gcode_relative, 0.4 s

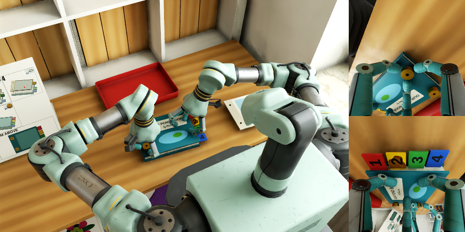R 458 -48 40, 6 40 -91, -80 56 20, 46, tips 0 -31 133, 27 16 132, -27 15 133. L 431 100 37, 0 0 -100, 41 91 0, 32, tips 0 25 132, 20 -12 132, -21 -12 132. Base. Camera -170 299 977, 56 -28 -78, -45 -89 0

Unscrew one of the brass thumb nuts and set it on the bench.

T1 G91 G1 X0.0 Y0.0 Z0.0 A0.0 B0.0 C0.0 S50.2
T2 G91 G1 X0.1 Y0.0 Z0.0 A0.0 B0.1 C-43.9 S34.2
T2 M100 (index) 1.0 -0.6 0.1
T2 M100 (middle) -0.6 0.1 1.1
